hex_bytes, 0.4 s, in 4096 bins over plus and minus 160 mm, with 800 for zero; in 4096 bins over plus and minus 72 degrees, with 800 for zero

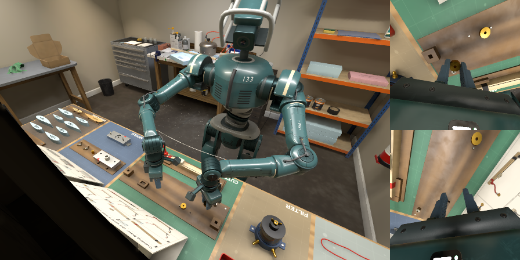R -146 635 458, -1 100 -1, 15 -1 -99, 37. L 56 664 377, -1 100 0, -43 -1 90, 23. Base. Camera 740, 1 62 79, 100 -1 0

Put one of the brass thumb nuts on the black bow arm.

800800800800800800AA76EC89F61D800804634FFF800800800
